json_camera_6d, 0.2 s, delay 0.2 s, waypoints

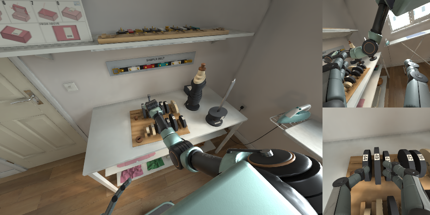R -104 -16 882, -21 -4 98, 96 -18 20, 30, tips 0 -24 146, 12 23 147, -12 23 147. L -79 320 353, 82 -42 37, 54 80 -27, 126, tips 0 75 145, 12 -74 147, -12 -74 147. Base. Head -26 43. Camera 784, 0 -73 -68
{"right": {"position": [-0.104, -0.016, 0.882], "rotation": [-0.165, -0.984, -0.072, 0.964, -0.176, 0.200], "gripper": 0.030, "thumb": [0.000, -0.024, 0.146], "index": [0.012, 0.023, 0.147], "middle": [-0.012, 0.023, 0.147]}, "left": {"position": [-0.079, 0.320, 0.353], "rotation": [0.183, -0.424, -0.887, 0.535, 0.800, -0.272], "gripper": 0.126, "thumb": [0.000, 0.075, 0.145], "index": [0.012, -0.074, 0.147], "middle": [-0.012, -0.074, 0.147]}, "base": [0.000, 0.000, 0.000], "head": [-0.451, 0.752]}

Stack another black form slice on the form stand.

{"right": {"position": [-0.104, 0.028, 0.923], "rotation": [-0.165, -0.984, -0.064, 0.966, -0.175, 0.192], "gripper": 0.030, "thumb": [0.000, -0.024, 0.146], "index": [0.012, 0.023, 0.147], "middle": [-0.012, 0.022, 0.147]}, "left": {"position": [-0.078, 0.320, 0.354], "rotation": [0.184, -0.424, -0.887, 0.535, 0.800, -0.271], "gripper": 0.126, "thumb": [0.000, 0.075, 0.145], "index": [0.012, -0.074, 0.147], "middle": [-0.012, -0.074, 0.147]}, "base": [0.000, -0.001, 0.000], "head": [-0.450, 0.752]}
